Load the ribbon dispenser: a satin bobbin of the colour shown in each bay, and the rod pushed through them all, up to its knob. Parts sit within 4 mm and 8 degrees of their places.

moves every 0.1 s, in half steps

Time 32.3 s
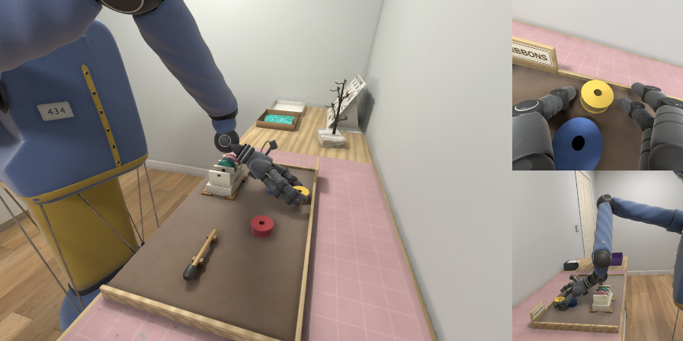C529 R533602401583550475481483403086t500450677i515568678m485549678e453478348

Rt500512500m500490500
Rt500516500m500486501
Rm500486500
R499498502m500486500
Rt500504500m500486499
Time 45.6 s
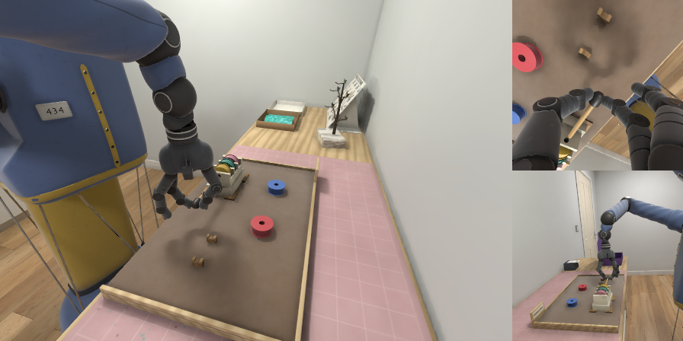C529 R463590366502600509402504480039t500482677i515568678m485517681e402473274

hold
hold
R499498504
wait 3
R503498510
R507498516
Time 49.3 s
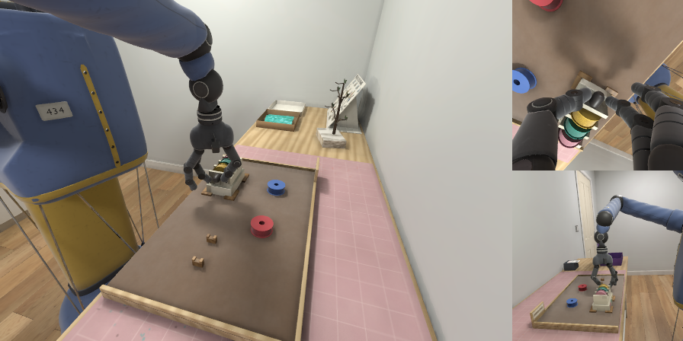C529 R472590397503600508402504480047t500477674i515568678m485526681e425472297

R502496507t500481501m500503500
Rt500479504m500501501
Rt500482506m500498501
Rt500491506
R505500510t500498505
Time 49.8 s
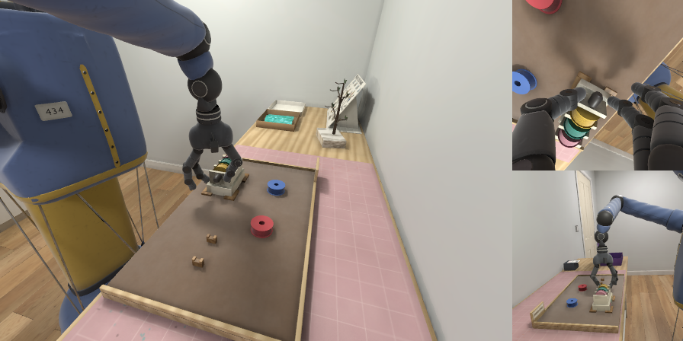C529 R472589396503600508402504481057t500468676i515568678m485529681e425472296

Rt500502504
Rt500505503
Rt500505500
Rt500503497
Rt500495496
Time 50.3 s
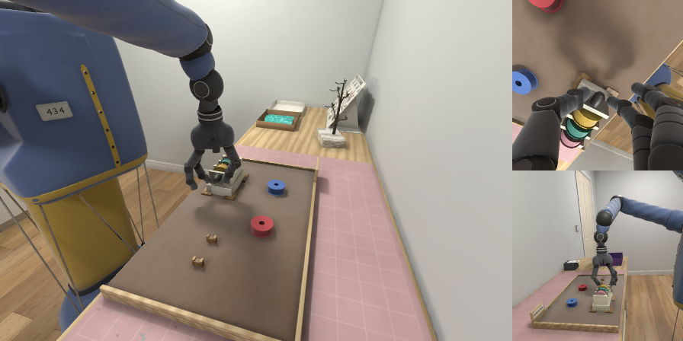C529 R472590397503600508402504481048t500477678i515568678m485528681e425472297

Rt500491496
Rt500491496
Rt500487498
R500488500t500476504i500476500m500516497
R496472488t500464505i500484500m500523497
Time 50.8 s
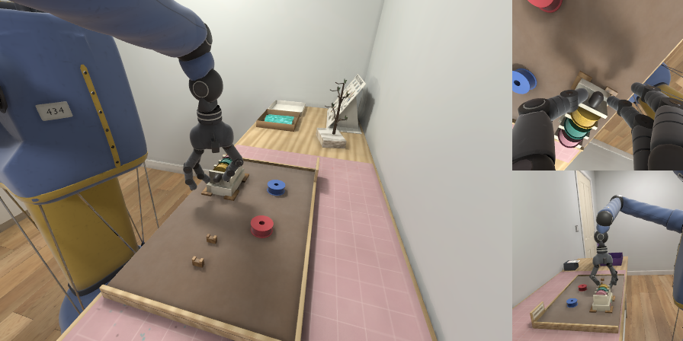C529 R472589396502600508402504481056t500469673i515564679m485530681e424471296

R491452475t500456502i500496499m500530497
R488434465t500463498i500516499m500530498
R487422461t500475499i500525500m500529499
R487414463t500483501i500525500m500526500e440450477
R490414466t500487502i500519501m500519501
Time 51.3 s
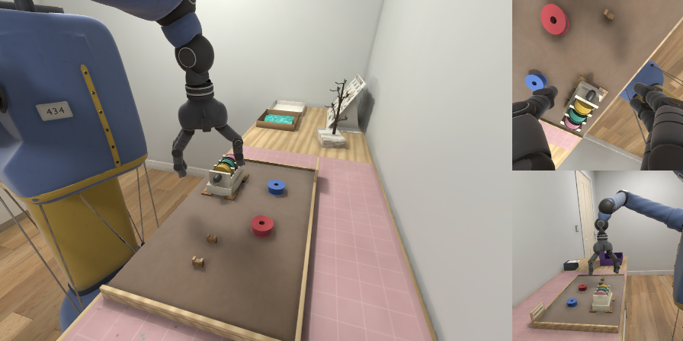C529 R469571387503600509402505480136t500417676i515576679m485575679e411461289

R492418471t500493501i500511500
R494432478t500496500i500508499m500509499
R495450485t500498500e466462499
R497470492m500504499e474464507
R498486499
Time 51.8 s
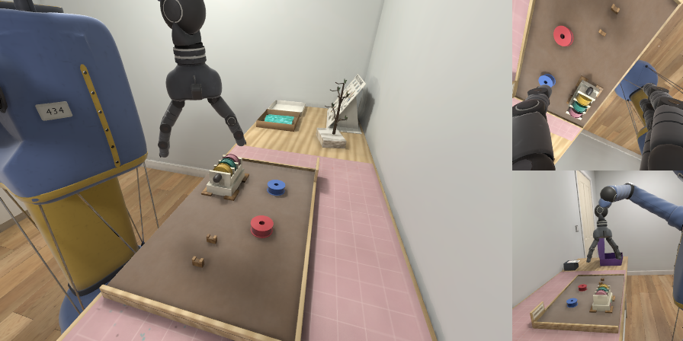C529 R467555381503600509402504480152t500407677i515590678m485590678e400450288

R499496502i500501500
Rt500501500
hold
hold
hold
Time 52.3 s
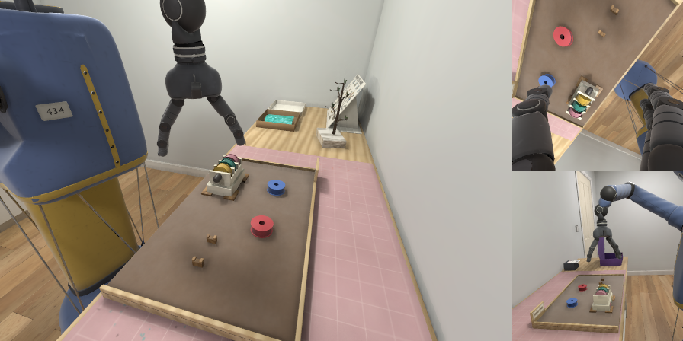C529 R467555381502600509402504480152t500408677i515591678m485591678e399449288

hold
hold
hold
hold
hold
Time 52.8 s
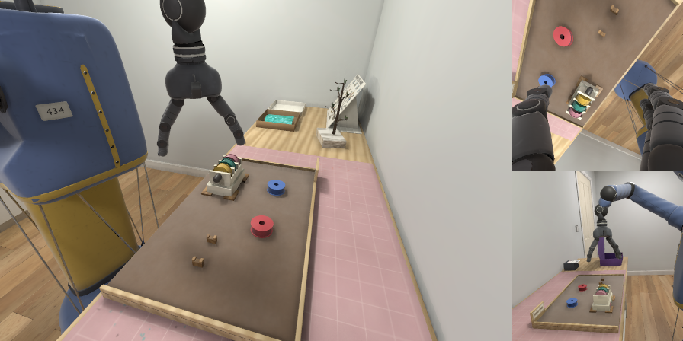C529 R467555381502600509402504480152t500408677i515591678m485591678e399449288

done
